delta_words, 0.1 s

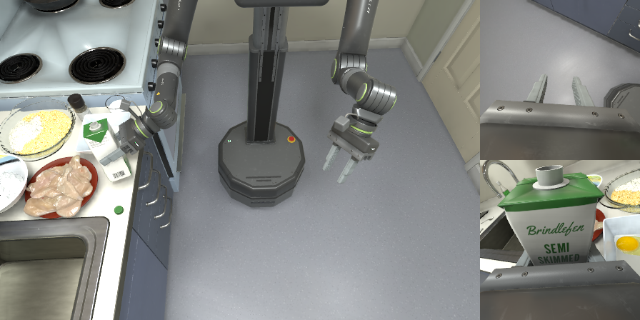R -401 747 508, -84 32 -45, -36 29 89, 67. L 243 674 401, -30 85 -43, -50 24 83, 44. Camera 869, 0 84 55, 100 0 0

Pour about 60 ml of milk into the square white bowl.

R right 2 away 2 tipnear 6 cw 2 tipright 4 close 4 L right 0
